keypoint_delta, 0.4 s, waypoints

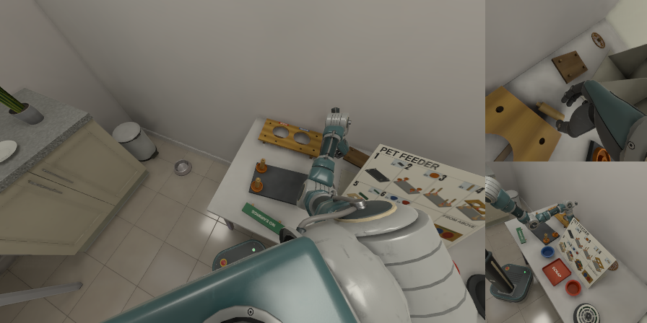R 428 677 446, -19 98 5, 96 19 -22, 37, tips 15 21 125, 24 73 125, 7 73 126, -10 40 66, -22 39 59. Base. Camera 725, 0 86 50, 100 0 0

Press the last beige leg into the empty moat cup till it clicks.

R500501499496499500505500498t500500500i499500500m500500500r500500499l500500500 B500500500
